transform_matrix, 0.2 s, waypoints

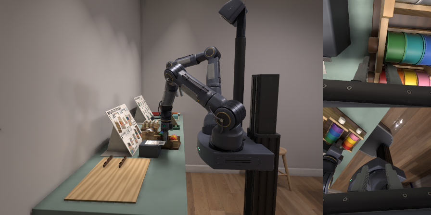R 278 -398 337, -26 28 -92, -75 -67 1, 34. L 366 -188 55, 1 0 -100, -12 -99 0, 30. Base. Camera 294 1159 444, 7 -99 -13, -100 -7 0
right matrix: 0.613 -0.747 -0.258 0.278 -0.692 -0.665 0.280 -0.398 -0.381 0.007 -0.925 0.337; gripper: 0.034
left matrix: 0.993 -0.120 0.008 0.366 -0.120 -0.993 0.001 -0.188 0.007 -0.001 -1.000 0.055; gripper: 0.030
base: 0.000 0.000 0.000

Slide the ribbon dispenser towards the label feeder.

right matrix: 0.613 -0.746 -0.258 0.278 -0.692 -0.665 0.280 -0.398 -0.381 0.007 -0.925 0.336
left matrix: 0.994 -0.109 0.002 0.366 -0.109 -0.994 0.004 -0.187 0.001 -0.004 -1.000 0.074
base: 0.000 -0.001 0.000
